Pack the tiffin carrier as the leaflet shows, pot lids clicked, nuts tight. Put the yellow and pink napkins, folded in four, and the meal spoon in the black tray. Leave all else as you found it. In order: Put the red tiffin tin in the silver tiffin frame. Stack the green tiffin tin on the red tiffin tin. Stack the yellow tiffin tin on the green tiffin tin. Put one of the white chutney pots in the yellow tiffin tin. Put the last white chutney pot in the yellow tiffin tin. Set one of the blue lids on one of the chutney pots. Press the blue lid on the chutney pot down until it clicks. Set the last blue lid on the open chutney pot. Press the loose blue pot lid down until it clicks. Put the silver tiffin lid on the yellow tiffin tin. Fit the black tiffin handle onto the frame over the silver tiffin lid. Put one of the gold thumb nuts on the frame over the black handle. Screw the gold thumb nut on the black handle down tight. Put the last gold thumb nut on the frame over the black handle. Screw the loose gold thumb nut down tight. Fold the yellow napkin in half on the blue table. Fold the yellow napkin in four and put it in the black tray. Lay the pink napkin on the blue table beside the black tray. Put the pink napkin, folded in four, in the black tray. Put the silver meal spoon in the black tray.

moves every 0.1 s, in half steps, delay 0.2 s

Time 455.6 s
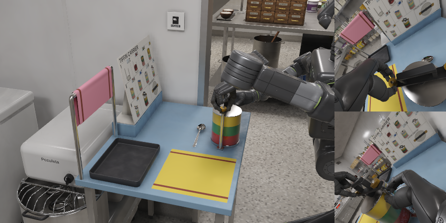C527 R569669603461514409408500540005t515536624i525555625m506557626r490543556l478542551e672647679 L554654569500600500599500489019t515473624i524439625m506440625r490457556l478458551e553587493

L502498499500542500500t502472489i497517493m499512494
Lt502469487i497519492m499514493
Lm500513494
hold
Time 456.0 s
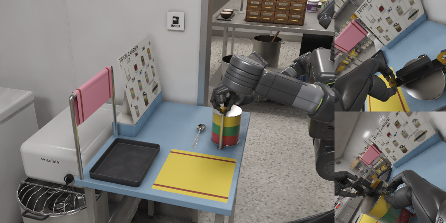C527 R569669603461514409408500540005t515536624i525555625m506557625r490543556l478542551e672647679 L554654569500600500595500467018t516472624i524439625m505440624r490457556l478458551e553589487

hold
L503498501500526500500e502502473
L503498501500548500500
L502498499502538499500
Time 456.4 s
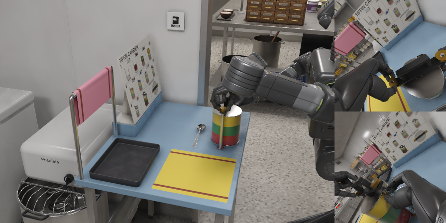C527 R569669603461514409408500540005t515536624i525555625m506557625r490543556l478542551e672647679 L554654569500600500594500466018t516472623i525439625m507440624r490457556l478458551e553589485

L502498499
Rt501520492i497491497
hold
hold
